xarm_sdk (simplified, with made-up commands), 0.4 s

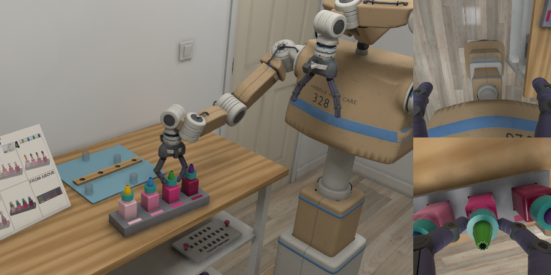R 493 -356 119, -1 0 -100, -94 34 1, 35, tips 0 -25 145, 0 26 146. L 283 20 469, 0 0 -100, 0 -100 0, 126, tips 0 75 146, 0 -74 147. Base. Camera 1457 680 973, -66 -61 -44, -70 71 7
right.set_servo_cartesian([493.2, -356.1, 118.9, 179.6, -0.1, -110.0])
right.set_gripper_position(237)
right.move_thumb(0.0, -25.4, 145.4)
right.move_index(0.0, 26.4, 146.4)
left.set_servo_cartesian([283.5, 19.6, 469.2, -179.9, 0.1, 0.0])
left.set_gripper_position(850)
left.move_thumb(0.0, 74.6, 146.0)
left.move_index(0.0, -74.0, 146.6)
base.move(0.0, 0.0, 0.0)

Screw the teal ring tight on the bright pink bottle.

right.set_servo_cartesian([492.6, -356.2, 124.4, 184.8, -2.7, -76.1])
right.set_gripper_position(348)
right.move_thumb(0.0, -33.6, 145.4)
right.move_index(0.0, 33.8, 146.4)
left.set_servo_cartesian([283.5, 19.5, 469.1, -179.9, 0.1, 0.0])
base.move(-0.1, 0.0, 0.0)
